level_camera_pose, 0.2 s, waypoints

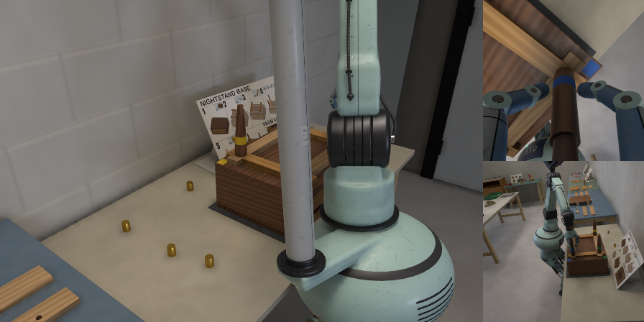R 328 487 1214, 0 100 0, 87 0 -50, 41, tips 0 -28 147, 25 14 146, -25 15 146. Base. Camera 752, -1 47 88, 100 1 0
R582622553500600500587500450041t500500500i500500500m500500500 B500500500

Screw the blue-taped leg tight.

R582622553500600500592500540042 B500501500
